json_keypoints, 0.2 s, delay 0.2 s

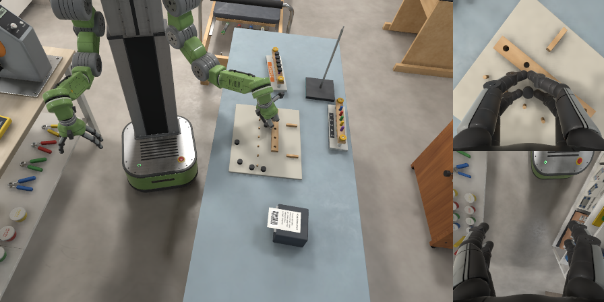R 423 -263 62, 0 0 -100, 0 100 0, 126, tips 18 -74 147, 18 74 147, -18 74 147, -18 -74 147. L 400 529 43, -12 32 -94, 94 35 0, 0, tips 18 4 147, 18 -8 147, -18 -17 146, -18 17 146. Base. Camera 1286 107 1143, -56 15 -82, 19 98 5
{"right": {"points": [422.8, -263.5, 181.9, 422.7, -336.5, 61.9, 422.8, -190.4, 62.0], "thumb": [18.4, -73.9, 146.7], "index": [18.4, 73.7, 146.7], "middle": [-18.4, 73.7, 146.7], "ring": [-18.4, -73.7, 146.7]}, "left": {"points": [413.6, 490.2, 155.9, 409.1, 532.1, 43.1, 390.3, 525.0, 43.0], "thumb": [18.5, 3.7, 146.9], "index": [18.4, -8.5, 146.9], "middle": [-18.4, -17.5, 146.2], "ring": [-18.4, 17.0, 146.1]}, "base": [0.0, 0.0, 0.000]}

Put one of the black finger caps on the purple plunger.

{"right": {"points": [422.9, -263.6, 182.0, 422.7, -336.6, 61.9, 422.8, -190.5, 62.0], "index": [18.4, 73.6, 146.7], "middle": [-18.4, 73.6, 146.7], "ring": [-18.4, -73.6, 146.7]}, "left": {"points": [429.5, 566.3, 200.0, 423.7, 607.8, 87.1, 405.1, 600.2, 87.0], "thumb": [18.5, 0.1, 145.3], "index": [18.4, -2.7, 144.5], "middle": [-18.4, -13.7, 145.2], "ring": [-18.4, 13.4, 145.2]}, "base": [-0.1, 0.0, 0.000]}
